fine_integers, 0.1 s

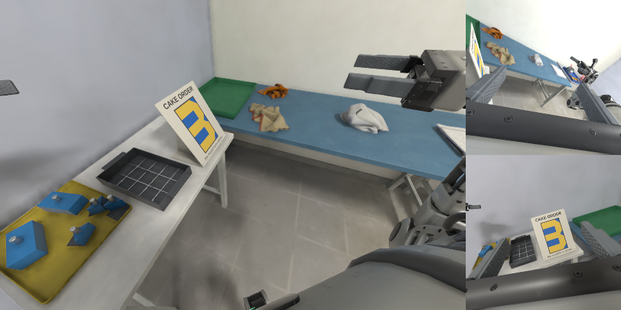R 328 -322 432, 80 60 -7, 60 -80 2, 110. L 414 225 445, 31 -95 -7, -85 -31 44, 110. Head -18 45. Camera 117 -25 519, 67 -22 -71, -31 -95 0
32805,-32227,43194,-19212,-6641,-18037,11000,41404,22503,44534,16179,-6877,10749,11000,-3119,7899

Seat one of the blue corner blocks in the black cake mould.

31115,-33884,43209,-19566,-6192,-18357,11000,42577,20362,44533,15912,-7257,10376,11000,-3117,7899
